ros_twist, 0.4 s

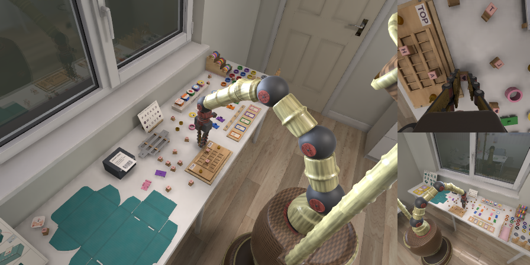R 683 24 40, -1 0 -100, 100 9 -1, 17. Base. Camera 21 688 1085, 50 -48 -72, -64 -77 7

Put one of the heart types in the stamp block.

twist: {linear: {x: -0.112, y: -0.029, z: 0.121}, angular: {x: -0.01, y: 0.00, z: 0.20}}
gripper: {position: 0.012}
cmd_vel: {linear: {x: 0.000, y: 0.000}, angular: {z: 0.000}}
